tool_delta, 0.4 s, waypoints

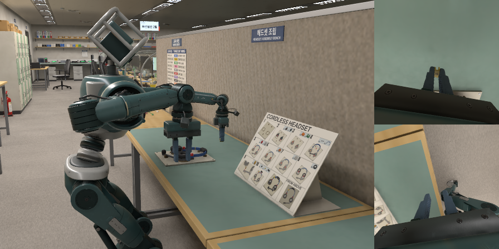R -15 335 1069, 0 100 0, -95 0 -33, 30. L 188 454 1789, 1 100 -1, 12 -1 -99, 12. Base. Camera 517, 0 21 98, 100 0 0

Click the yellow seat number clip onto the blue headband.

R500500500500500500501 L475507486500500568489 B500500500
